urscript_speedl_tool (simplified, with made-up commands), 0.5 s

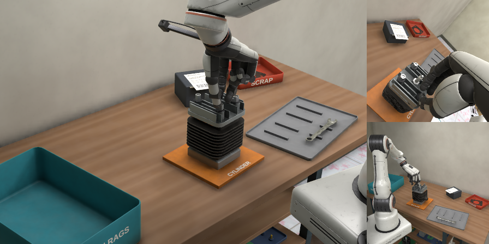R 109 684 1346, 0 100 -1, 51 1 86, 14, tips 21 49 176, 34 84 178, 9 84 178, -14 58 91, -31 57 82. Base. Camera 904, 1 49 87, 100 -2 0

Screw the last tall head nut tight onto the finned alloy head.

speedl(in_tool([-0.005, 0.001, -0.003, -0.01, 0.00, -1.79]), a=5)
rq_move(230)
set_thumb([0.000, 0.000, 0.000])
set_index([0.000, 0.000, 0.000])
set_middle([0.000, 0.000, 0.000])
set_ring([0.000, -0.002, 0.002])
set_little([0.001, -0.001, 0.002])
set_base([0.000, 0.000, 0.000])
